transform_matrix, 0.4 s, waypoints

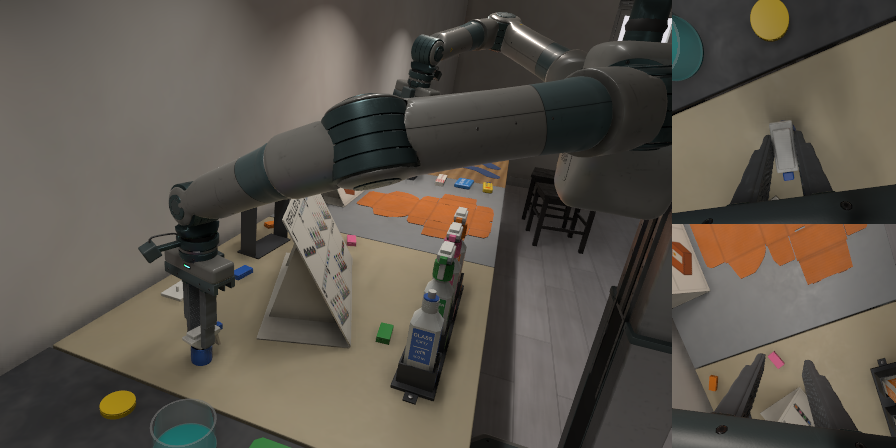R 529 -292 325, 14 -7 -99, -87 48 -15, 51. L 693 453 53, -1 0 -100, 97 -24 0, 27. Base. Camera 249 1035 563, 31 -88 -36, -93 -36 9
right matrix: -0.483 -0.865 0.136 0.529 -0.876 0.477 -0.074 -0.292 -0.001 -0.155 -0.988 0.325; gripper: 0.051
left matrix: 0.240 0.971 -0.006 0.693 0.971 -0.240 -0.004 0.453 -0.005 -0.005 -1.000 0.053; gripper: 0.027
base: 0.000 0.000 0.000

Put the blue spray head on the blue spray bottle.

right matrix: -0.473 -0.871 0.131 0.529 -0.881 0.467 -0.074 -0.292 0.003 -0.151 -0.989 0.325
left matrix: 0.251 0.968 -0.003 0.643 0.968 -0.251 -0.002 0.440 -0.003 -0.002 -1.000 0.125; gripper: 0.000
base: 0.000 0.000 -0.001
